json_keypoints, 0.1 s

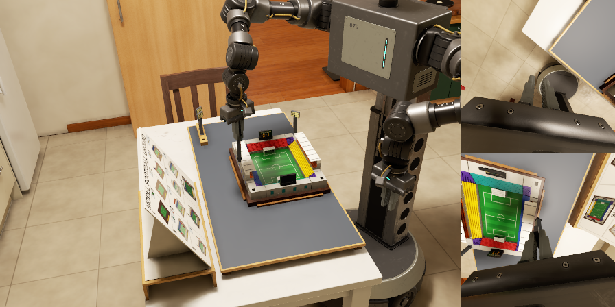R 579 -139 259, 0 -1 -100, 100 3 0, 7. L 401 360 187, 0 0 -100, 1 -100 0, 15. Base. Camera 1333 978 1090, -45 -70 -56, -82 57 -6
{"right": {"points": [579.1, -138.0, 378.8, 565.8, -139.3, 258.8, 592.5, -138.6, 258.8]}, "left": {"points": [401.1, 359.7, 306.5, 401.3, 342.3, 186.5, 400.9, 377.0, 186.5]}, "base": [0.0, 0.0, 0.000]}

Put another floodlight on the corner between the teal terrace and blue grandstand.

{"right": {"points": [586.9, -84.7, 371.7, 578.2, -87.2, 251.6, 597.7, -82.9, 251.7]}, "left": {"points": [401.1, 359.8, 306.4, 401.4, 342.3, 186.5, 401.1, 377.0, 186.4]}}
